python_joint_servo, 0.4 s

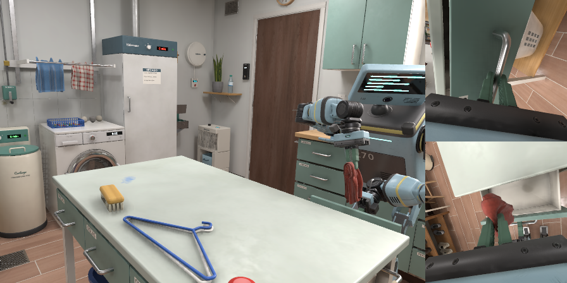R joints 136 -1 -87 66 -83 79 -111, 582 111 1012, 20 28 -94, 1 -96 -28, 8. L joints 102 28 -115 128 -1 -99 22, 470 99 757, 86 2 -51, -51 -1 -86, 12. Torso joints 339. Base. Camera 1658 602 1300, -63 -75 -20, -77 64 3
right.servo_j([2.378, -0.018, -1.512, 1.146, -1.450, 1.383, -1.931])
right.gripper.move(0.008)
left.servo_j([1.777, 0.484, -2.001, 2.229, -0.017, -1.728, 0.382])
left.gripper.move(0.012)
torso.move(0.339)
base.move(0.000, 0.000, 0.000)

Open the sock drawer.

right.servo_j([2.314, -0.080, -1.538, 1.106, -1.528, 1.251, -1.899])
right.gripper.move(0.009)
left.servo_j([1.776, 0.483, -2.005, 2.255, -0.016, -1.751, 0.376])
left.gripper.move(0.000)
